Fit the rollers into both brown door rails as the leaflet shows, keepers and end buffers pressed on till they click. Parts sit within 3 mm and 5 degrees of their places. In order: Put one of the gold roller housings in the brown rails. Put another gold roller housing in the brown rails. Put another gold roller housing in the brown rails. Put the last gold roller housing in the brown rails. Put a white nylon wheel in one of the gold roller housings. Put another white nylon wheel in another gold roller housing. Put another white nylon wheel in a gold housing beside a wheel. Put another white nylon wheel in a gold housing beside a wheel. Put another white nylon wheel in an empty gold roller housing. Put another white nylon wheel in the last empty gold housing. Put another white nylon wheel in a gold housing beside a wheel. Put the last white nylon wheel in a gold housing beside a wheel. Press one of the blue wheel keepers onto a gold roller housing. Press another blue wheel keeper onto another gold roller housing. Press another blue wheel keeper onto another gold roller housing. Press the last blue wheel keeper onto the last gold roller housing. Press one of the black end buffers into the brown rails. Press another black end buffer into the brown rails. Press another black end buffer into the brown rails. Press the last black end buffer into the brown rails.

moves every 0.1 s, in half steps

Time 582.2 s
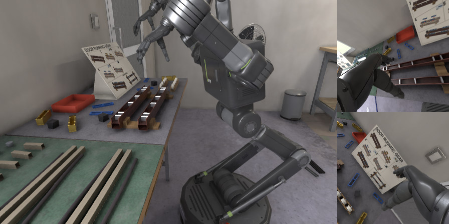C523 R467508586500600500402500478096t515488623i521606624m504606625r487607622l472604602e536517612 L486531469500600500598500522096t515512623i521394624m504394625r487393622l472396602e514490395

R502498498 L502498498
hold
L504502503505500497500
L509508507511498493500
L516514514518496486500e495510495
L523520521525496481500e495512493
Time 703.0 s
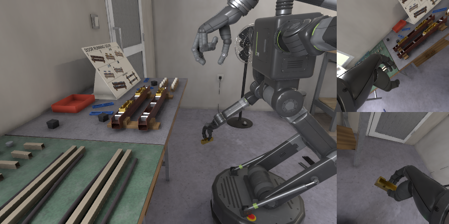C523 R567692576500600500450500587019t515530625i523563626m507564625r490543556l478542551e639592550 L531522395500600501596500474034t515477624i524429625m506429625r490460566l478461560e618498351

B499557490
B499555490
B499551491
B499547492
B499543493
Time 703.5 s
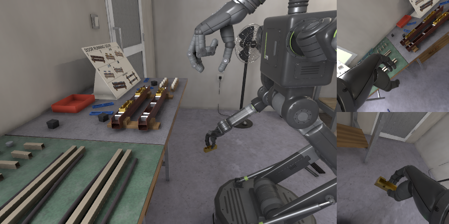C523 R568692552500600500453500588019t515530625i523563626m507564625r490543556l478542551e639592522 L527522372500600501596500471034t515477624i524429625m506429625r490460566l478461560e611498324

B500539493
B500535494
B499531495
B499526496
B500522496
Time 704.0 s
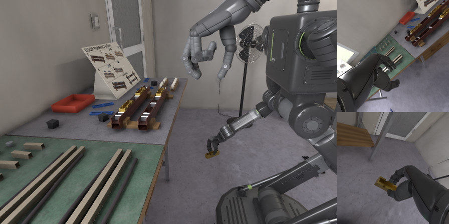C523 R568692534500600500455500589019t515530625i523563626m507564625r490543556l478542551e638592504 L522522355500600501595500468034t515477624i524429625m506429625r490460566l478461560e607498306

B500517497
B500513498
B500508499
hold
hold
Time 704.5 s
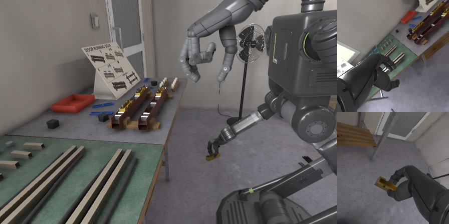C523 R568692528500600500456500590019t515530625i523563626m507564625r490543556l478542551e638592498 L521522350500600501595500468034t515477624i524429625m506429625r490460566l478461560e605498300

hold
R494484501500494500500e512496516
R486464500502486502500e525492538
R474440500503476505500e537484557
R470424498503468505500e542480560
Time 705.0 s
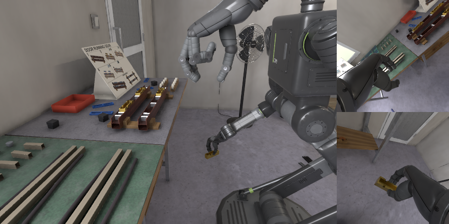C523 R566688528499600501450498587019t515530625i523563626m507564625r490543556l478542551e642591504 L521522350500600501595500468034t515477624i524429625m506429625r490460566l478461560e605498301

R462410499503462506500e542476562
R462406499503458506500t503525491i499488496e537472566
R460404501505458507500e526468572
R460402501505458507500e519464579
R460404501505460509500e511462584
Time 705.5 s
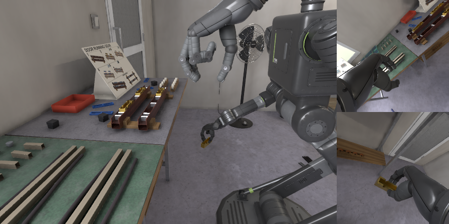C523 R556663528492600504423491563019t515530625i524563625m507564625r490543556l478542551e650584521 L521522350500600501595501468034t515477624i524429625m506429625r490460566l478461560e605498301

R460402501503458508500
R460398499503458506500
R460392497503458505500
R461388491503460505500
R463386487504462503500e467428592
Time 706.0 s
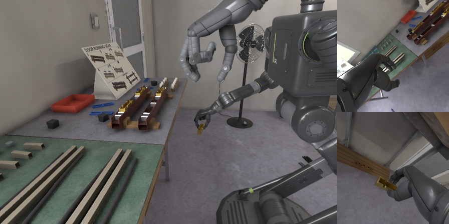C523 R547640527486599504408485536019t515530625i524563625m507564625r490543556l478542551e648572543 L521522350500600500595500468034t515477624i524429625m506429625r490460566l478461560e605498301

R468384483502464500500
R470382480500464498500
R475384476500468498500
R477382473501470496500
R482382469501474494500t504525491
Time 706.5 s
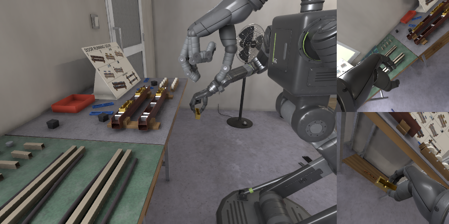C523 R540612522485599501401485507019t515530625i524563625m507564625r490543556l478542551e637553561 L521522350500600500595500468034t515477624i524429625m506429625r490460566l478461560e605498301

R485382466499474492500
R487384464499476492500
R487384462499478492500
R484388457499482492500
R477392450499484492500
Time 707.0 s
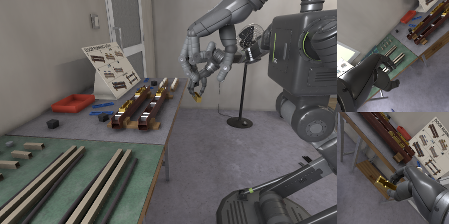C523 R537581512492600499401492485019t515530625i524563625m507564625r490543556l478542551e624543567 L521522350500600500595500468034t515477624i524429625m506429625r490460566l478461560e605498301

R464408437499490492500
R450422424499494492500
R437440413501502494500e339540436
R430454410501508496500e343520426
R426466405500512498500
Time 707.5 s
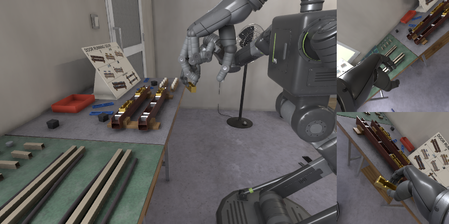C523 R525564493498600499402498483019t516530625i524563625m507564625r490543556l478542551e591553555 L521522350500600500595500468034t515477624i524429625m506429625r490460566l478461560e605498301

R424476407500514498500
R424482407500516500500
R424488409500516500500
R424490409500518500500
R422490409500518500500
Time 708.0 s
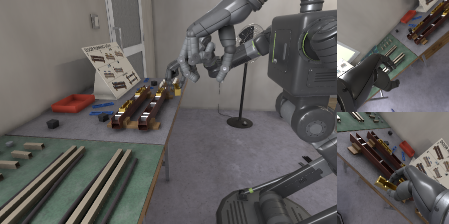C523 R507560470499600500400499496019t516530625i524563625m507564625r490543556l478542551e564552531 L521522350500600500595500468034t515477624i524429625m506429625r490460566l478461560e605498301

R422490407500518500500e429470399
R424490407500518500500e435448414
R424490409498518502500e438424425
R427490413498516502500e445414430
R437496429498514502500e461436430
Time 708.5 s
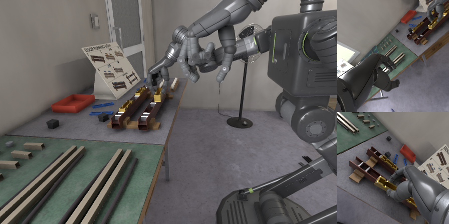C523 R488558446500600500401500510019t516530625i524563625m507564625r490543556l478542551e548538509 L520522350500600500595500468034t515477624i524429625m506429625r490460566l478461560e605498301

R453504445498512502500e477466434
R472518468m498489495
R488524486
R496518499
R500506502
